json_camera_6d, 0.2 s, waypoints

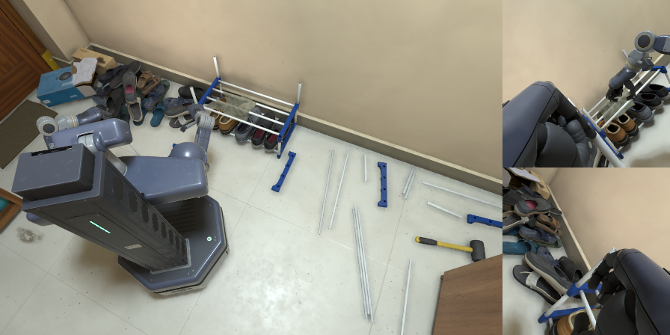R -296 -260 1540, -12 19 98, -45 -88 12, 18, tips 17 23 107, 17 70 108, 6 43 74, -10 41 66, -21 39 60. L -611 -188 1286, 47 22 86, -67 72 18, 0, tips 21 -44 80, 17 -50 125, 6 -44 75, -10 -40 67, -22 -38 60. Base. Camera 1586, -5 -48 -88
{"right": {"position": [-0.296, -0.260, 1.540], "rotation": [-0.883, 0.430, -0.188, -0.455, -0.883, 0.116], "gripper": 0.018, "thumb": [0.017, 0.023, 0.107], "index": [0.017, 0.070, 0.108], "middle": [0.006, 0.043, 0.074], "ring": [-0.010, 0.041, 0.066], "little": [-0.021, 0.039, 0.060]}, "left": {"position": [-0.611, -0.188, 1.286], "rotation": [0.581, 0.655, -0.484, -0.666, 0.724, 0.180], "gripper": 0.000, "thumb": [0.021, -0.044, 0.080], "index": [0.017, -0.050, 0.125], "middle": [0.006, -0.044, 0.075], "ring": [-0.010, -0.040, 0.067], "little": [-0.022, -0.038, 0.060]}, "base": [0.000, 0.000, 0.000]}

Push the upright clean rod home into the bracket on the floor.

{"right": {"position": [-0.296, -0.260, 1.540], "rotation": [-0.883, 0.430, -0.188, -0.455, -0.883, 0.117], "gripper": 0.019, "thumb": [0.017, 0.024, 0.107], "index": [0.017, 0.070, 0.108], "middle": [0.006, 0.044, 0.073], "ring": [-0.010, 0.041, 0.066], "little": [-0.021, 0.039, 0.060]}, "left": {"position": [-0.608, -0.186, 1.289], "rotation": [0.579, 0.651, -0.491, -0.680, 0.718, 0.149], "gripper": 0.000, "thumb": [0.021, -0.044, 0.080], "index": [0.023, -0.029, 0.116], "middle": [0.006, -0.044, 0.075], "ring": [-0.010, -0.040, 0.067], "little": [-0.022, -0.038, 0.061]}, "base": [0.000, 0.000, 0.000]}
